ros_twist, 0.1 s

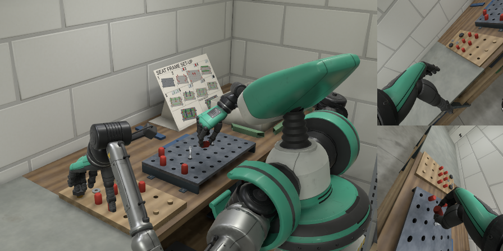R 476 -204 147, 25 -3 -97, 29 96 5, 8, tips 15 31 123, 15 63 125, 7 45 63, -10 42 56, -22 41 51. L 359 382 270, 0 0 -100, -97 24 0, 96, tips 15 12 123, 21 -106 124, 4 -106 125, -13 -107 122, -28 -104 102. Base. Camera -306 920 804, 56 -73 -40, -79 -61 1

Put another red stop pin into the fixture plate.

right_twist: {linear: {x: -0.009, y: 0.020, z: 0.000}, angular: {x: 0.16, y: 0.57, z: -0.29}}
right_gripper: {position: 0.000}
right_thumb: {thumb_x: 0.000, thumb_y: 0.000, thumb_z: 0.000}
right_index: {index_x: 0.000, index_y: 0.000, index_z: 0.000}
right_middle: {middle_x: 0.000, middle_y: 0.000, middle_z: 0.000}
right_ring: {ring_x: 0.000, ring_y: 0.000, ring_z: 0.000}
right_little: {little_x: 0.000, little_y: 0.000, little_z: 0.000}
left_twist: {linear: {x: 0.000, y: 0.000, z: 0.000}, angular: {x: 0.00, y: 0.00, z: 0.00}}
left_gripper: {position: 0.096}
left_thumb: {thumb_x: 0.000, thumb_y: 0.000, thumb_z: 0.000}
left_index: {index_x: 0.000, index_y: 0.000, index_z: 0.000}
left_middle: {middle_x: 0.000, middle_y: 0.000, middle_z: 0.000}
left_ring: {ring_x: 0.000, ring_y: 0.000, ring_z: 0.000}
left_little: {little_x: 0.000, little_y: 0.000, little_z: 0.000}
cmd_vel: {linear: {x: 0.000, y: 0.000}, angular: {z: 0.00}}
